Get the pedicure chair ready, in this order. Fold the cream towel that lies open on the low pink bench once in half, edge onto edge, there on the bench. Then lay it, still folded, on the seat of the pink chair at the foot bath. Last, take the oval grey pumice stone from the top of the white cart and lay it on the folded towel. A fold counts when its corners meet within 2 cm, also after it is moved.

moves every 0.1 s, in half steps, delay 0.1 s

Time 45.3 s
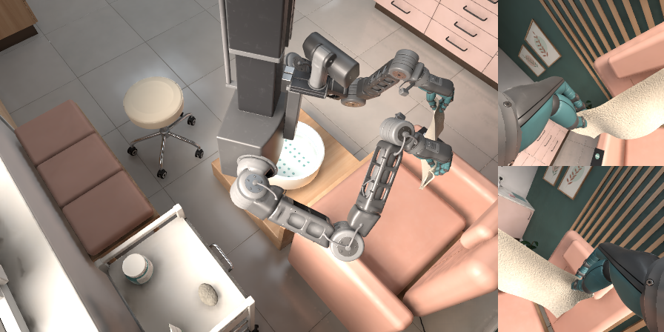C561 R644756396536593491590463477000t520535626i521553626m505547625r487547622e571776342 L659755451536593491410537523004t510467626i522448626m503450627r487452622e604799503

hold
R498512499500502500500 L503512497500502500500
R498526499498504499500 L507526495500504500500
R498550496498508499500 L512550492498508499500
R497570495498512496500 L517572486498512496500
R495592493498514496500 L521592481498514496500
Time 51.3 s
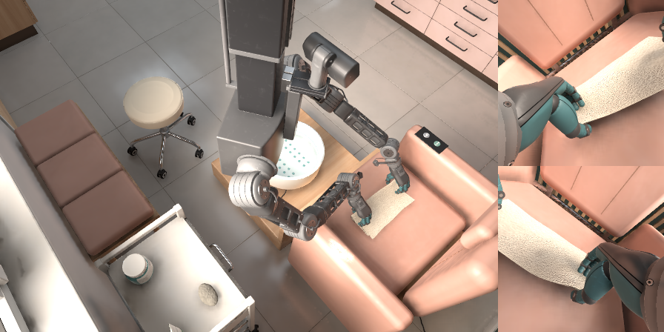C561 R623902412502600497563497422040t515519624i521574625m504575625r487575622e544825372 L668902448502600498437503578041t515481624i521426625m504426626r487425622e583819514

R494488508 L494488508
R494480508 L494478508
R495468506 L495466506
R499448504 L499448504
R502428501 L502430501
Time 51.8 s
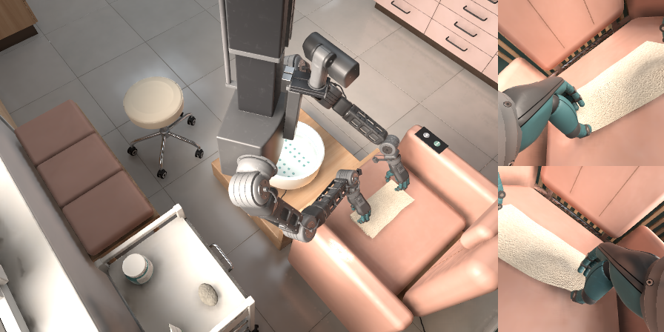C561 R621896414502600497563496422040t515519624i521574625m504575625r487575622e543825370 L666896450503600498437503578041t515481624i521426625m504426626r487425622e582818521

R502416494500498500500e510490467 L500416494
R500414484500496500500e509488458 L497414485500502500500
R495418469498492499500e503488444 L490418465501504496500
R490426450498484499500 L481424442503506490500
R486430433498480499500 L474428423503508487500
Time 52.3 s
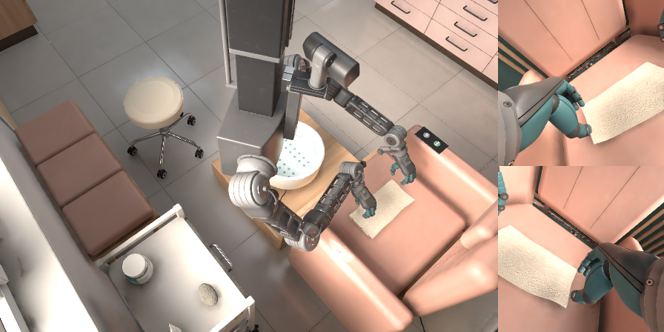C561 R621876411504600497565496424040t515519624i521574625m504575625r487575622e545823361 L665876447504600498438504578041t515481624i521426625m504426626r487425622e583815526

R485430425498478499500 L473430414504510485500
R488432424497476497500 L473430414504510485500
R490432426498476496500e472464406 L472430416506510487500
R487432426500476497500e470456409 L472430416506510487500
R488432424500476497500e464454412 L473432414504510485500
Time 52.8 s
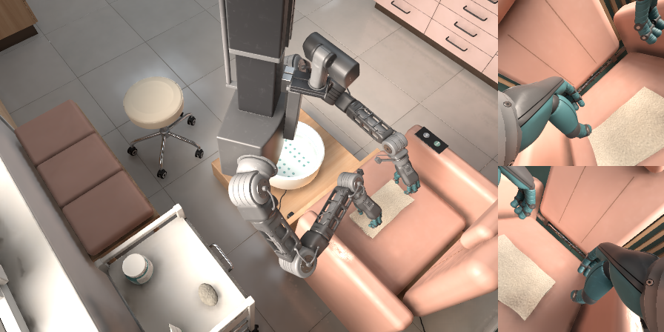C561 R618857392507600497580492440040t515519624i521574625m504575625r487575622e538817336 L659857426517599502445508583041t515481624i521426625m504426626r487425622e586815519

R488432424498476496500e459452418 L473432414504508485500
R487432426497476497500e454446422 L472432416504508485500
R487432426498478499500e450440426 L472430416506510484500
R488432424500478497500 L472432416506510484500
R488430424500476497500 L472432416504510485500
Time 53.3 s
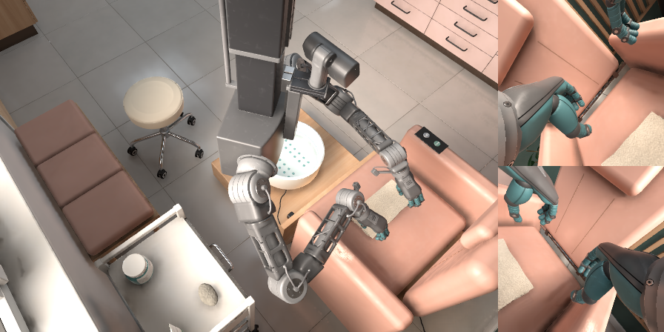C561 R614836370512599497591488461040t515519624i521574625m504575625r487575622e524799311 L651836401532594505455511589041t515481624i521426625m504426626r487425622e593813500

R485430425498476496500 L472432416504510485500
R487432426498476496500 L473432417504508485500
R488432424500476497500 L473430417504508485500
R488432424500476497500 L472430416504510485500
R487432423500476497500 L472430416506510484500e518456423
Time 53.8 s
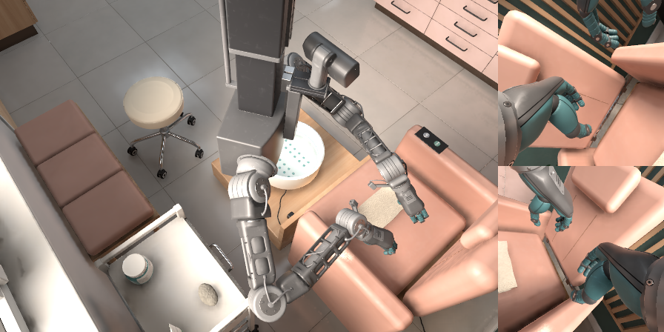C561 R611818350516599498597484483040t515519624i521574625m504575625r487575622e505779298 L644818378545589505464513592041t515481624i521426625m504426626r487425622e598806480

R487432426500478497500 L472434419507508485500
R488432427500478497500 L474434420504508485500
R491442437500480497500 L477442431503508487500e512442442
R492458454500486497500 L483458449502506491500e518438466
R495476475500492497500 L492474472501504496500e516454482
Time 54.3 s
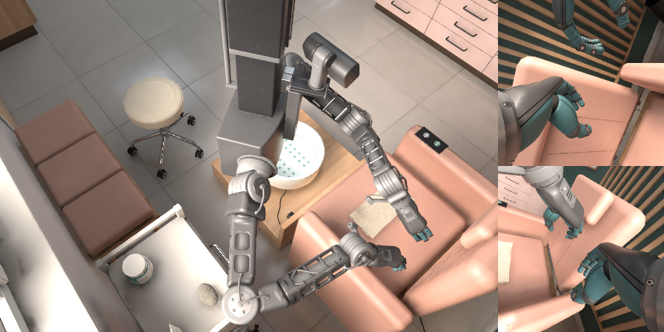C561 R607800332519598500598481502040t515519624i521574625m504575625r487575622e490763295 L637801358557582506473512595041t515481624i521426625m504426626r487425622e601792463

R498492490500496500500
hold
hold
R502500501
R500504506 L502504504
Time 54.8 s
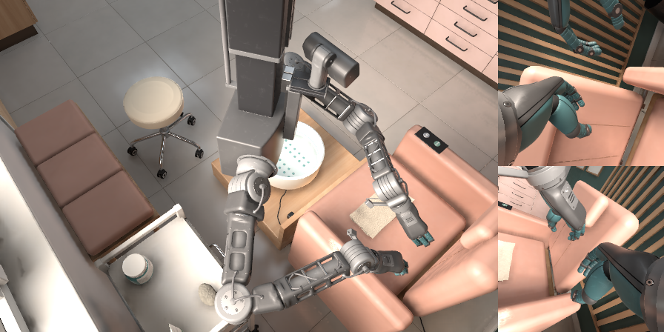C561 R607799330519598501598481505040t515519624i521574625m504575625r487575622e489762295 L637799356558581505474512596041t515481624i521426625m504426626r487425622e602789463

R502510513500504500500 L504510514499498502500
R504522527502508501500 L508522531499496504500
R506534542500512503500 L514534549499496507500
R508548559502516504500 L519546564498494512500
R509558570502520504500 L523558578497492513500
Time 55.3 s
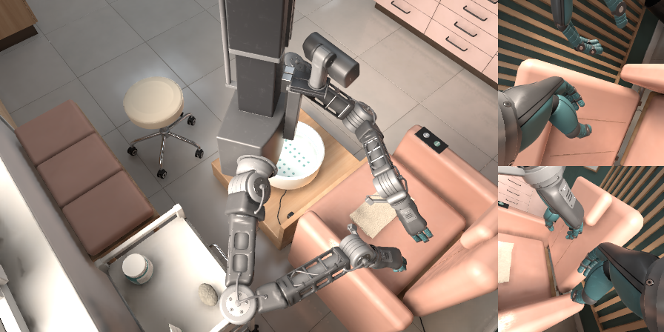C561 R608804336518598500598482498040t515519624i521574625m504575625r487575622e496769295 L639804363554584506471512595041t515481624i521426625m504426626r487425622e603795472

R511562577500520506500e568564513 L525562584496492515500
R509564579502522507500 L526564587496490515500
R512562578503522505500 L526562587496490515500
R511562577502522504500 L526564587497492516500
R511564577500522506500 L526564587496492515500
